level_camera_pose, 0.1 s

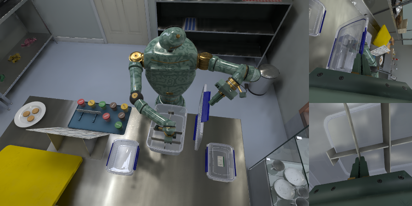R 25 1157 491, 0 100 0, 21 0 98, 2. L 247 778 533, -69 64 -35, -71 -69 13, 2. Base. Camera 1204, -5 82 57, 100 7 0
R506789373500600500521500598002 L562695383431564465429431513002 B500500500

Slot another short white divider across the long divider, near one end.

R506791373500600500521500598000 L562694383431564465429430513000
